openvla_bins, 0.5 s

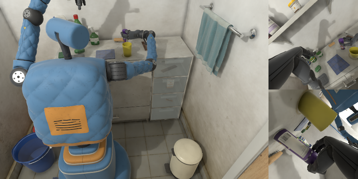R -73 -469 1401, -64 -51 57, -77 43 -48, 42, tips 13 17 124, 26 76 125, 6 76 125, -14 43 56. L -333 -526 1053, 2 79 62, 8 61 -79, 96, tips 17 13 122, 29 -106 123, 6 -107 125, -18 -107 121. Camera 1501, -2 -76 -66

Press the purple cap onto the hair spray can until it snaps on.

128 121 123 128 128 128 124 123 112 130 129 137 129 128 137 130 128 128 128 128 128 129 128 128 128 255 128 128 128 128 128 128 128 128 128 128 128 128
